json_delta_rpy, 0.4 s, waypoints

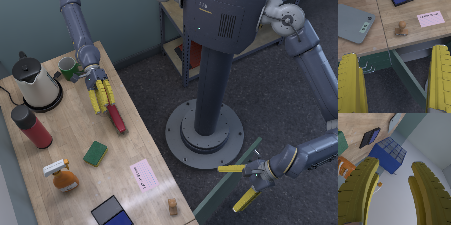R 513 -290 1032, 70 68 -22, -24 51 83, 55. L 634 252 1053, 45 -60 -66, -75 -66 8, 110. Camera 992 218 2194, -42 -21 -88, -40 91 -2

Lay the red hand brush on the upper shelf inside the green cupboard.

{"right": {"position": {"x": -26.9, "y": -11.4, "z": -40.4}, "rotation": {"roll": 9.6, "pitch": 5.0, "yaw": -23.7}, "grip": 0.49}}
